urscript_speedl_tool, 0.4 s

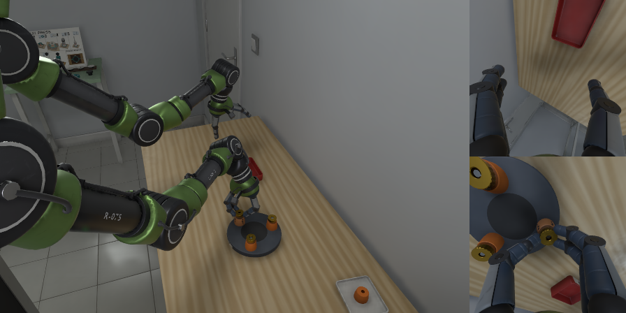R 3 750 746, -13 99 4, -93 -13 33, 16, tips 0 -18 144, 12 17 146, -12 14 145. L -25 622 1092, 32 88 35, -81 45 -38, 126, tips 0 75 145, 12 -74 147, -12 -74 147. Base. Camera 817, -1 58 82, 100 2 0

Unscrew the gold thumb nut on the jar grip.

speedl(in_tool([-0.003, 0.001, -0.001, 0.01, 0.27, -2.15]), a=5) # right
rq_move(253) # right
set_thumb([0.000, 0.000, 0.000]) # right
set_index([0.000, 0.000, 0.000]) # right
set_middle([0.000, 0.000, 0.000]) # right
speedl(in_tool([0.000, 0.000, 0.000, 0.00, 0.00, 0.00]), a=5) # left
rq_move(0) # left
set_thumb([0.000, 0.000, 0.000]) # left
set_index([0.000, 0.000, 0.000]) # left
set_middle([0.000, 0.000, 0.000]) # left
set_base([0.000, 0.000, 0.000])
